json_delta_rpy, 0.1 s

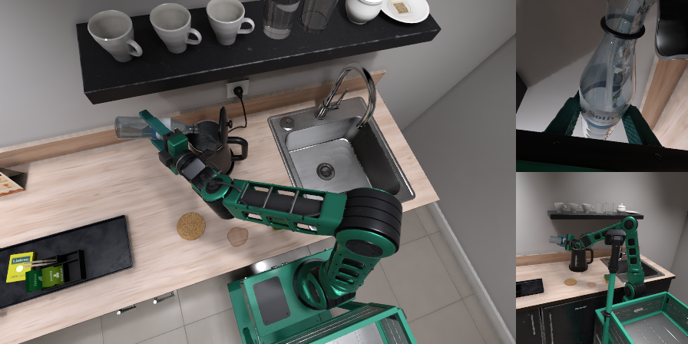R 858 361 270, 88 46 -12, -22 17 -96, 60. Camera 376 246 970, 32 -20 -92, -31 -95 10

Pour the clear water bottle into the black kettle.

{"arm": {"position": {"x": -0.1, "y": -0.1, "z": 0.9}, "rotation": {"roll": 0.2, "pitch": -0.1, "yaw": 0.0}, "grip": 0.42}}
